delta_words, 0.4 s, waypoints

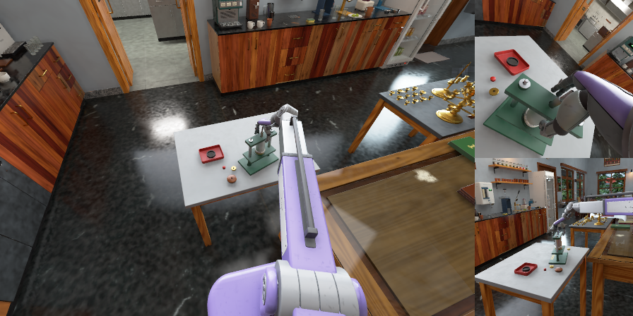R 130 710 772, -7 100 -4, -56 -1 83, 64, tips 15 8 122, 24 88 123, 6 87 123, -8 31 76, -18 31 67. Base. Head -12 49. Camera 920, 0 76 66, 100 0 0

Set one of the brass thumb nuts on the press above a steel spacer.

R up 90 away 1 close 1t500500500i500499500m500500499r500500502l500501504 B500500500
